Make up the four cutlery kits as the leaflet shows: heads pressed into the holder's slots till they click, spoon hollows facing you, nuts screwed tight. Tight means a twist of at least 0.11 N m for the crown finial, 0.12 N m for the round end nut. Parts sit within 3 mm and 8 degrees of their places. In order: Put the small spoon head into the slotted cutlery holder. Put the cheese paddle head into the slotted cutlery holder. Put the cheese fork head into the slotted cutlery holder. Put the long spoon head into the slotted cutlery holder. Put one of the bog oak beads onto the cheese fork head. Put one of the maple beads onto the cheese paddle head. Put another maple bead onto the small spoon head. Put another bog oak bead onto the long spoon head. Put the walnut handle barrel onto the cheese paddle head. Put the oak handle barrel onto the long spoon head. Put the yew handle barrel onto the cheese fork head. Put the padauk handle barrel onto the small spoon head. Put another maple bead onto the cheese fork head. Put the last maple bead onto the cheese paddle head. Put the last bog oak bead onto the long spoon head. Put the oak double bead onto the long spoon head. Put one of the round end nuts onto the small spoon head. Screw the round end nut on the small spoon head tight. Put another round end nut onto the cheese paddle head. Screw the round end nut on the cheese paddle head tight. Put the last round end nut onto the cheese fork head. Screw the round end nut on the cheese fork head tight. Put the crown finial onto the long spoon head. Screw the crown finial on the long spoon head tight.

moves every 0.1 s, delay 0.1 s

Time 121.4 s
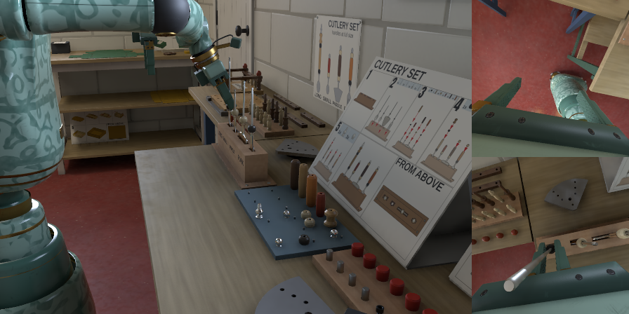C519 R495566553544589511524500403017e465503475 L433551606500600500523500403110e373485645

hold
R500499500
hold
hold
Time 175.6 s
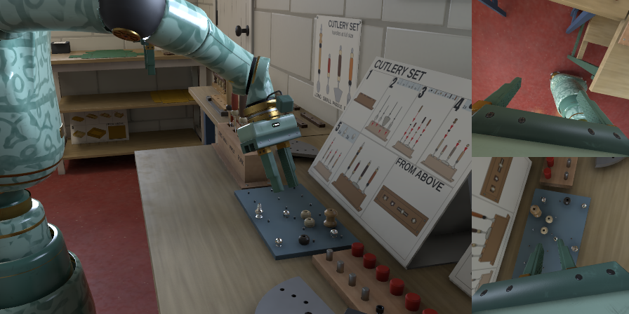C519 R523582449529589465422501437028e462499420 L434551606500600500523500403110e374485645

R520507487500506499500e506507513
R511508494500503499500
R504508499
R500506500
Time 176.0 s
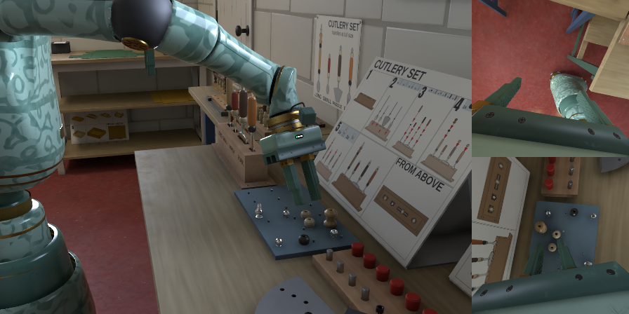C519 R531586444526589463417501444028e464503425 L434551606500600500523500403110e374485645

hold
hold
hold
hold
R500503500499500500500
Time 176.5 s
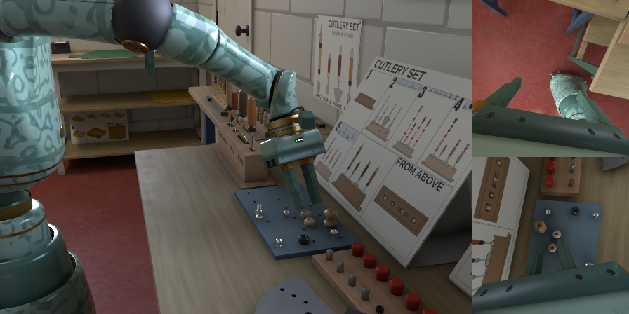C519 R531587444527589463417501444028e464504426 L434551606500600500523500403110e373485645

R500507500
R500508500
R500507500
R499506500
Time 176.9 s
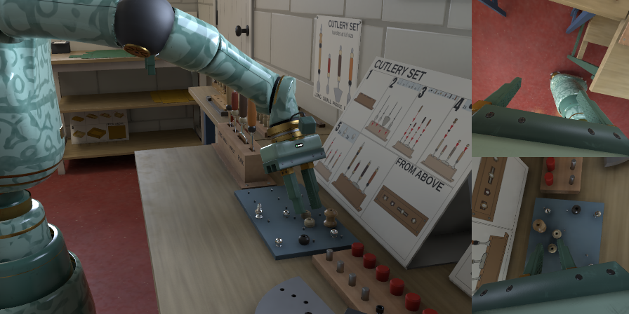C519 R531590444527589462417501444028e465506427 L434551606500600500523500403110e374485645

R499505499
R500503499
hold
hold
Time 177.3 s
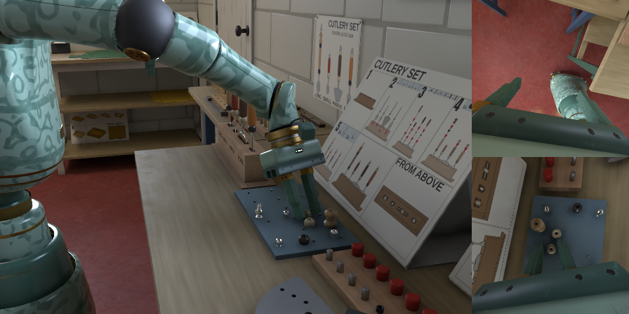C519 R531592444527589462417501444028e465507427 L434551606500600500523500403110e374485645

hold
R499500500500500500472
hold
hold
R500499500
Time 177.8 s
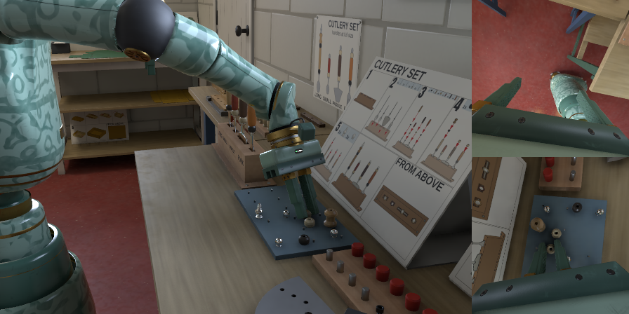C519 R531592444527589462417501444017e465507427 L434551606500600500523500403110e374485645

R500496500
R499491500
R499484501500499500500
R499476502
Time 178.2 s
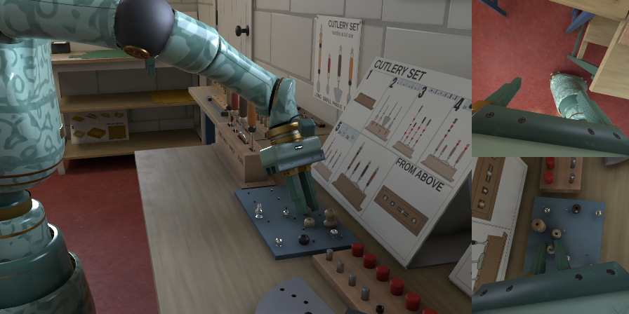C519 R531590444527589462417501444017e465506427 L434551606500600500523500403110e374485645

R495470508500495500500
R491466518500489500500
R488466525500484500500e496477491
R487470528500482501500
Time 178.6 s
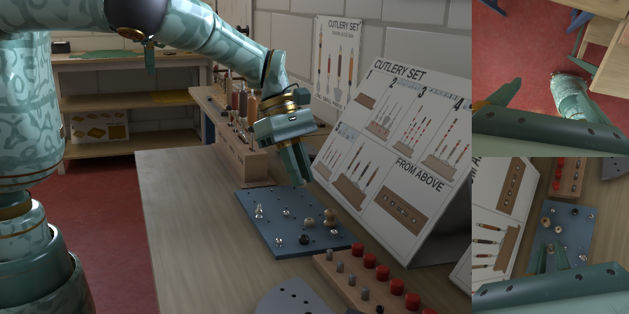C519 R528576450532588466425501434017e463499422 L434551606500600500523500403110e374485645

R487474529500482501500
R487475529500482500500
R486475529500482500500
R486474530500481501500
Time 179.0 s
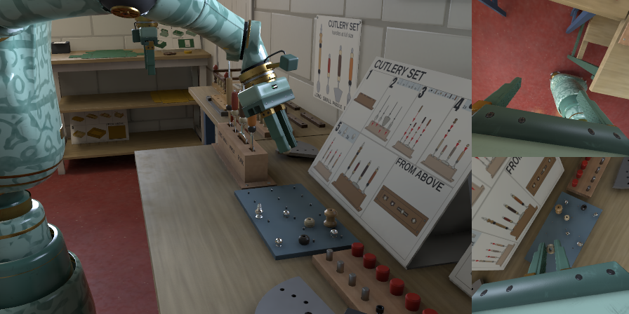C519 R522564462540588475446501416017e461491419 L434551606500600500523500403110e374485645

R487475529500481501500
R486476529501482500500
R486477529501482500500
R486477529500482500500
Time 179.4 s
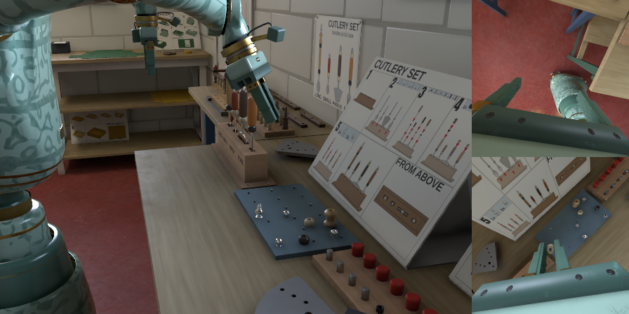C519 R516553475545588488472501404017e460487418 L434551606500600500523500403110e374485645

R486478530500482500500e500489505
R486478530500481500500e499488505
R486479528500482501500
R486481526501484501500
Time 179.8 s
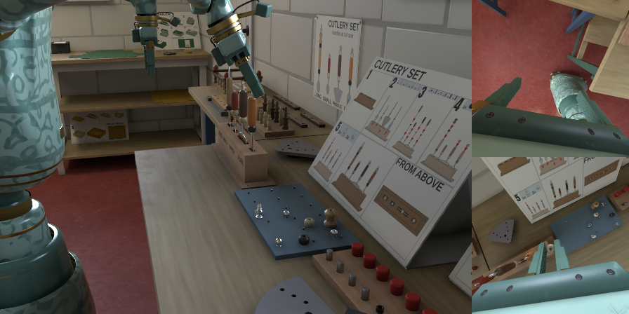C519 R510543489547588500500500400017e460482420 L434551606500600500523500403110e374485645

R488486523501486500500
R492492517500489500500
R494495513500492500500
R495498509500494500500
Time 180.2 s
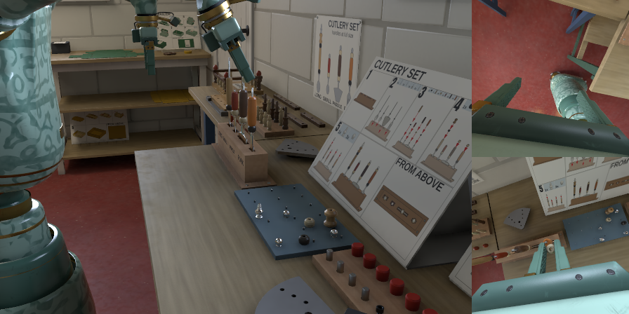C519 R505538498545589509519500402017e460480422 L434551606500600500523500403110e374485645

R497499505500496500500
hold
hold
hold
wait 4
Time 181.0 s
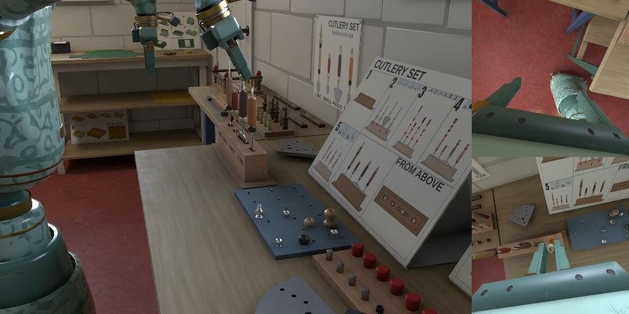C519 R504538500545589512524500403017e460480423 L434551606500600500523500403110e374485645

R500500500
R502501500
R504501501
R504501501
R504501501
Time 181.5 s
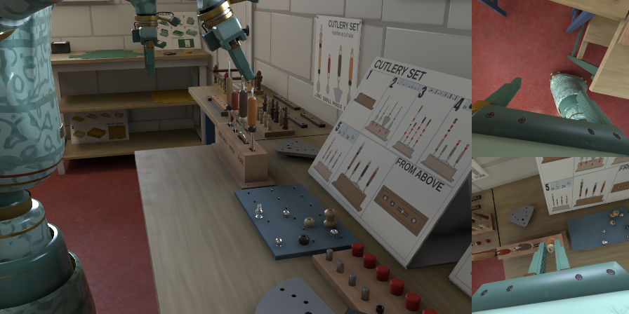C519 R505539500545589511524500403017e461480423 L434551606500600500523500403110e374485645

R504501501
R504501501
R504501500
R503502500
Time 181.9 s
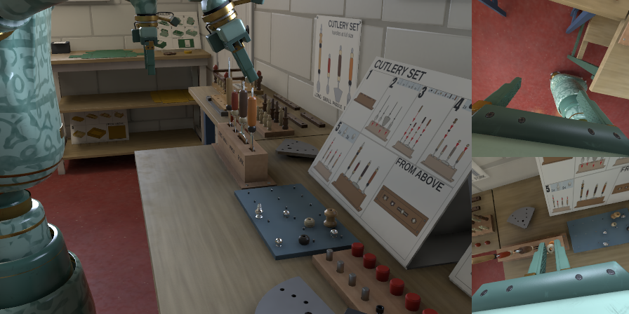C519 R507539500545589511524500403017e461481424 L434551606500600500523500403110e374485645

R502503501
R501503500
R501503500
R500503500
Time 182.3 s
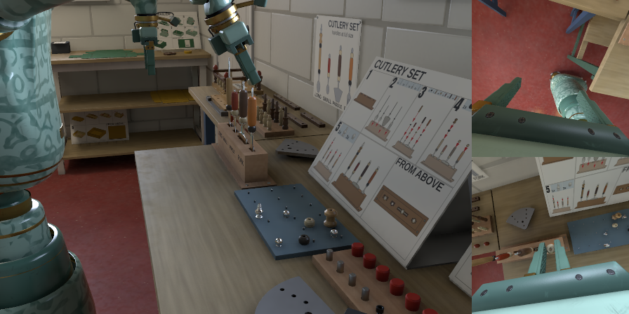C519 R508541501545589511524500403017e462482425 L434551606500600500523500403110e374485645

R499503500
R499503499
R500503499
R500503500
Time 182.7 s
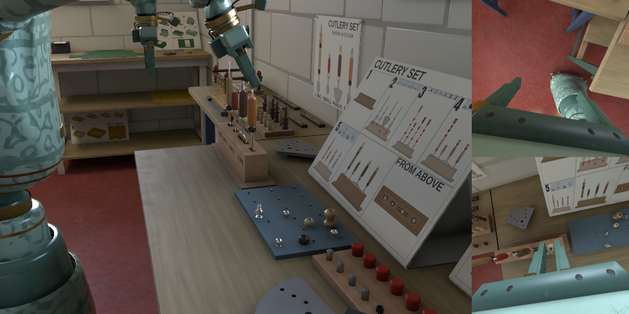C519 R508542500545589512524500403017e462483425 L434551606500600500523500403110e374485645

R500504500
hold
R499500500
hold
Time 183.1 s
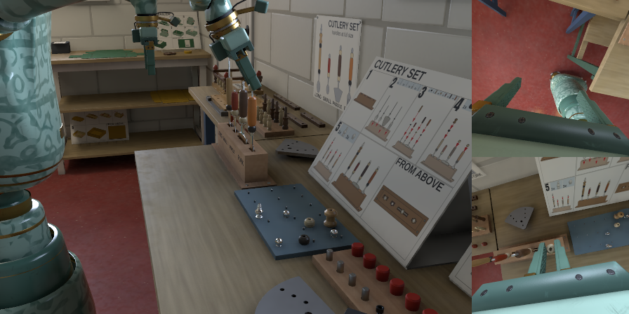C519 R508544501545589512524500403017e462484425 L434551606500600500523500403110e374485645

hold
hold
R500502500
R500505500
R500506500
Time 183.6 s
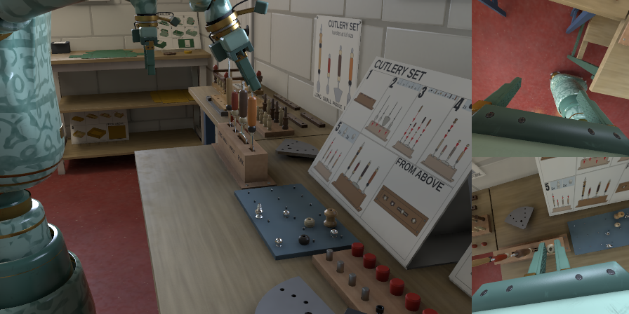C519 R508544501545589512524501403017e462484425 L434551606500600500523500403110e374485645

R500504500
R499502500
hold
hold
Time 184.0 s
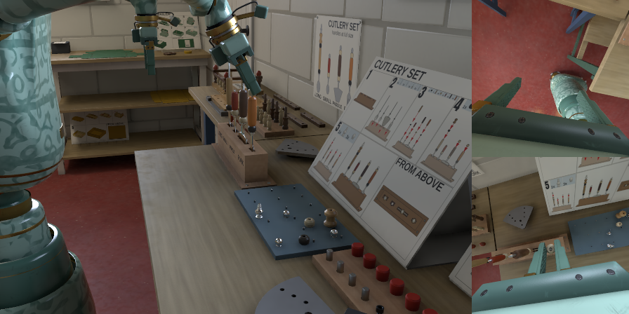C519 R508546501545589512524500403017e463485425 L434551606500600500523500403110e374485645

hold
R500500500500500500513
hold
hold
hold
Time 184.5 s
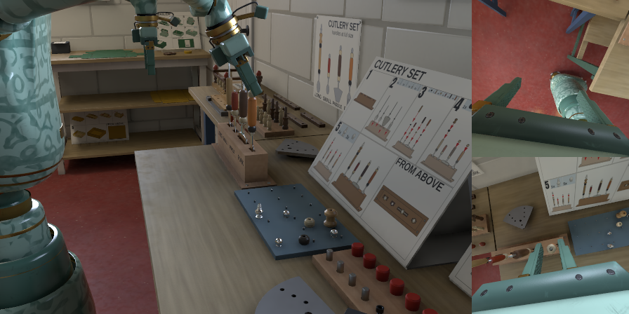C519 R508546501545589512524500403030e463485425 L434551606500600500523500403110e374485645

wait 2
R497499499
R492499498
R488499497
R486500496
R487500493
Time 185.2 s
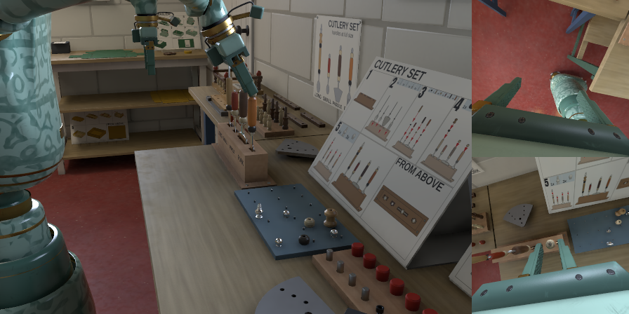C519 R505546500545589512524501403030e462485424 L434551606500600500523500403110e374485645

R488500487
R494503481500501500500
R503507478500502500500
R511511475499502500500e493505485
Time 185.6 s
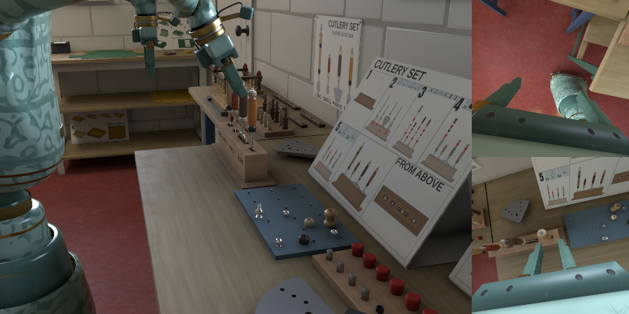C519 R501547494545588511523501403030e459485418 L434551606500600500523500403110e374485645

R515514472499502500500
R517518468500503500500
R519522462500503500500
R520524460500503500500
